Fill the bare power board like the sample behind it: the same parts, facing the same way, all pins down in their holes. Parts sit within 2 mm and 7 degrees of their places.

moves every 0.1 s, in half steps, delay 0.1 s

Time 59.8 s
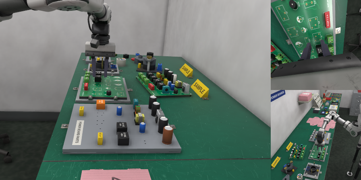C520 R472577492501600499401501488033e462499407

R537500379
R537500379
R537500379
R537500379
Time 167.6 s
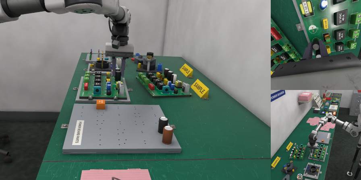C520 R488579509500600499401500488023e468501423

hold
R500502500500500500510
R500502500500500500507
hold
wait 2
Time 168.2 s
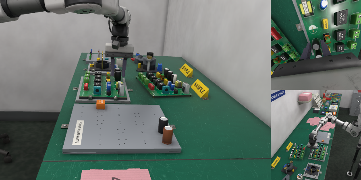C520 R488579509500600499401500488033e468501423

hold
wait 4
R500484500
R501470497
R502462493500502500500
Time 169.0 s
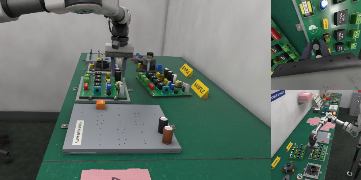C520 R488578509500600499401500488030e468501423

R506468486500506500500
R515480462500518500500
R525492433500530500500
R537500404500542500500
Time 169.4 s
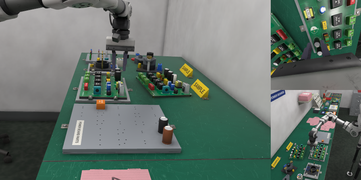C520 R489572505500600499400500493030e466497419

R543502385500550500503e466486419
R546500374500556500500e459482417
R547500372500556500500
R548500373500556500500
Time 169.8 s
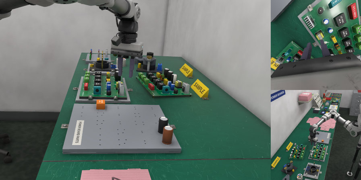C520 R499572480500600500405500531031e457494399

R548500373500556500500
R548500373500556500500
R548500373498556501500
R548502373498556501500
